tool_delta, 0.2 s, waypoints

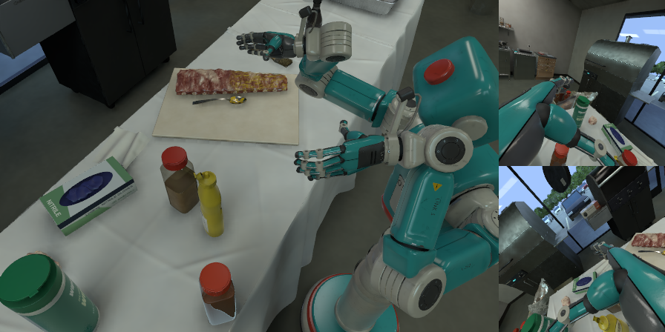R -1 412 612, -88 8 -47, -44 22 87, 63, tips 10 -25 70, 14 88 70, 2 88 71, -8 88 68, -20 83 54. L 99 389 364, -73 28 62, 67 16 72, 63, tips 11 24 70, 14 -88 71, 3 -88 71, -8 -88 68, -20 -82 56. Camera 949, 0 78 63, 100 -1 0

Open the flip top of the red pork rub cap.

R484503499500500500500t500500500i500500500m500500500r500500500l500500500 L485504503500500500500t499500501i500500500m500500500r500500500l500499498
